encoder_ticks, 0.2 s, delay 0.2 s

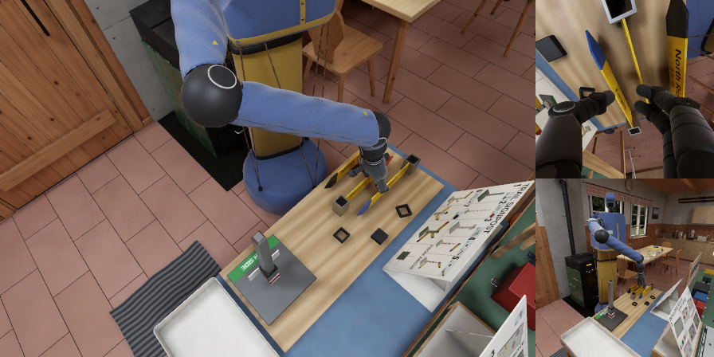R joints 87 10 -121 97 -45 -2 -6, 638 153 899, -9 25 -97, -100 -3 8, 33, tips 0 -28 176, 15 28 178, -15 28 178. Torso joints 922. Base. Camera 1137 -293 1922, -52 8 -85, 30 95 -10
3032,2163,668,3157,1541,2028,1979,33,0,-28,176,15,28,178,-15,28,178,922,0,0,2048

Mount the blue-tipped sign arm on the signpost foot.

3044,2012,655,3066,1499,2091,1881,23,0,-23,176,15,23,177,-15,23,178,923,0,0,2048
